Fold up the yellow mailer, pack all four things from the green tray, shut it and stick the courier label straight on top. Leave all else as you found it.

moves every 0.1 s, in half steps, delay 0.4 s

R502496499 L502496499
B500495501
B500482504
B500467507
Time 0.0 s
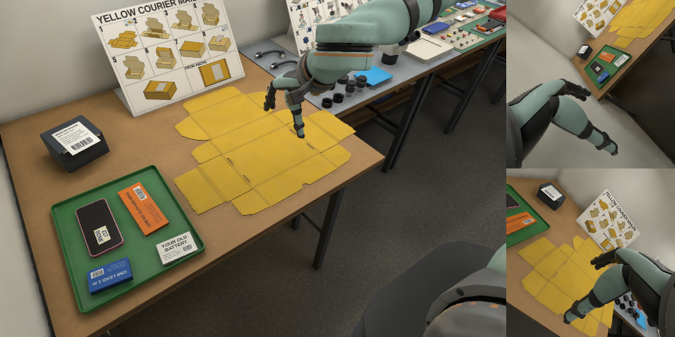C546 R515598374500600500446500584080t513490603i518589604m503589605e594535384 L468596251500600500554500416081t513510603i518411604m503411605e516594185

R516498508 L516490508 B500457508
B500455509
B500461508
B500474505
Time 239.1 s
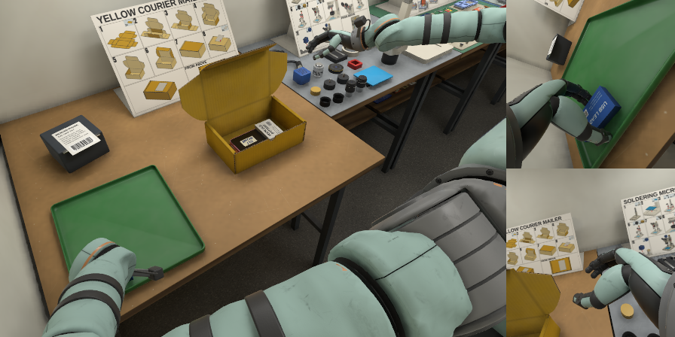C546 R545617476417553483480500598040t512513604i518565606m503566605e651578431 L429659327480597491543500410059t513497605i517425605m504426605e471574254

Lt500497500m500505500
Lt500497500i500506501m500505500
Lt500501500m500501500
Li500505500
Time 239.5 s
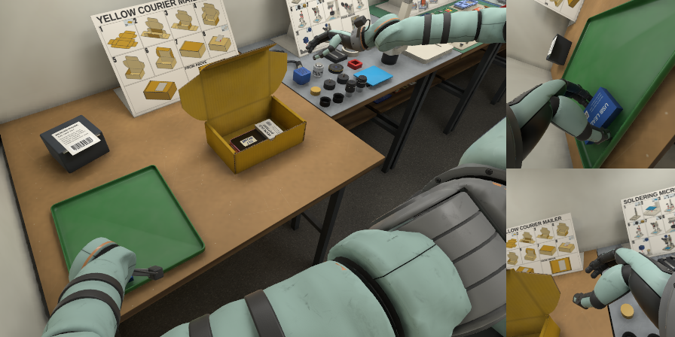C546 R545617476417553483480500598040t512513604i518565606m503566605e651578431 L429659327480597491543500410051t513493605i517427605m504432605e470574254

Li500504500
L503490497t499501500
L503476497i500505500
L501454498t500501500i500505500
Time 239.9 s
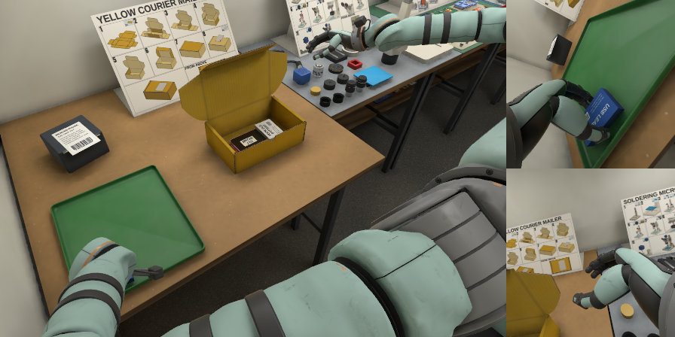C546 R545617476417553483480500598040t512513604i518565606m503566605e651578431 L429659327480597491543501410049t513493605i517428606m504434606e471574254

L502438501t500501500i500505500
L504430501i500505500
L502434499t500501500i500506500
L502460499i500506500
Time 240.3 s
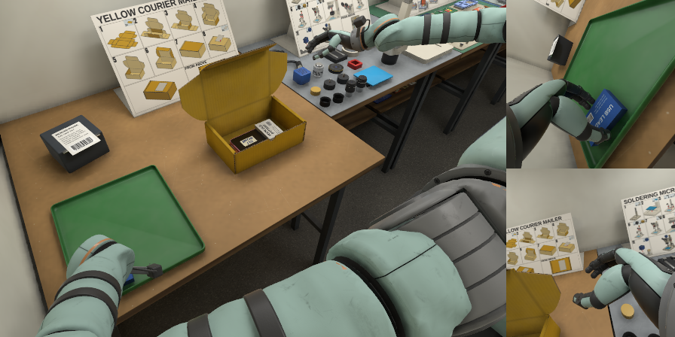C546 R544617476417553483480500598040t512513604i518565606m503566605e651578431 L429656327480597490543500410048t513494605i517433606m504434606e471572254

Lt500501500i500506500
L501496498i500506500
Li500506500
Lt500501500i500506500
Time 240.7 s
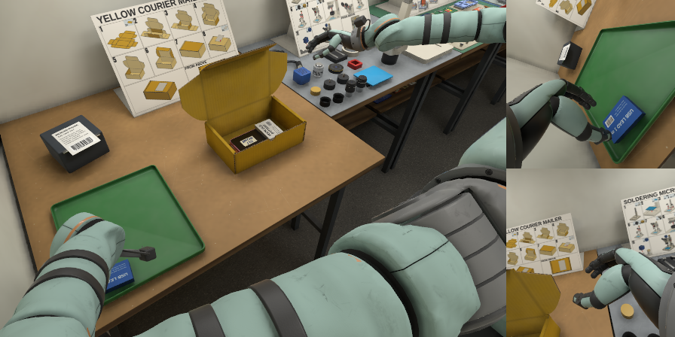C546 R545617476417553483480500598040t512513604i518565606m503566605e651578431 L429642327479597490543500410045t513495605i517440606m504434606e471562252

Li500506500
Lt500502500i500506500
Li500507500
Li500507500
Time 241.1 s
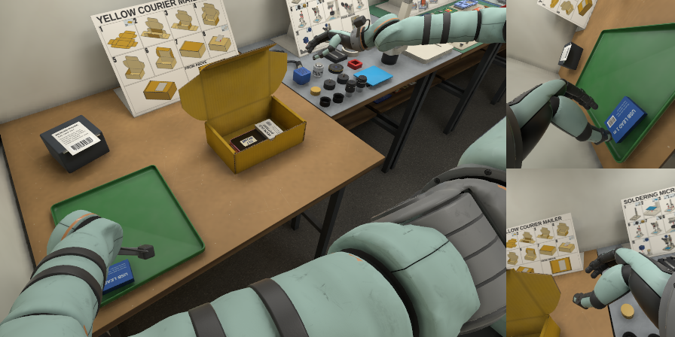C546 R544617476417553483480500598040t512513604i518565606m503566605e651578431 L429642327480597490543500410042t513495605i517447606m504434606e471561252

Lt500498500i500503499m500502500
Lt501491500i500505497m500504499
Lt500498500i500502500m500505500
Lt500497500m500505500
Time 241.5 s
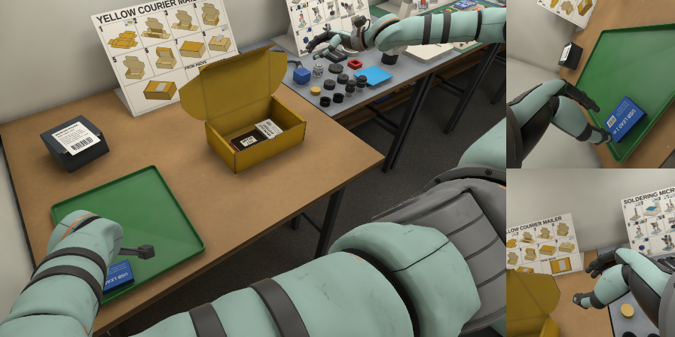C546 R544617476417553483480500598040t512513604i518565606m503566605e651578431 L429642327480597490543500410040t512497605i517454606m504434606e472561252

Lt500495499m500505500
Lt500496500m500505500
Lt500494500m500505500
Lt500492500m500505500
